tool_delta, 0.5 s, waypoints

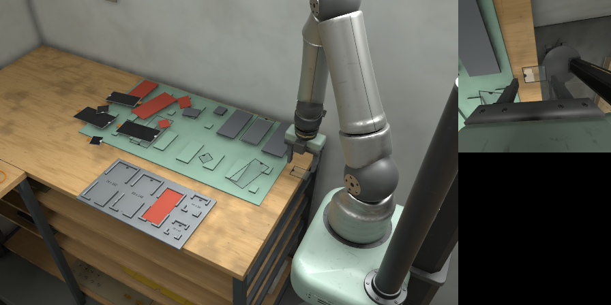R 210 944 953, 0 100 0, 85 0 -53, 68. Base. Camera 990, -1 69 73, 100 1 0

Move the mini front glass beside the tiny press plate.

R508498500499503545492 B500500500
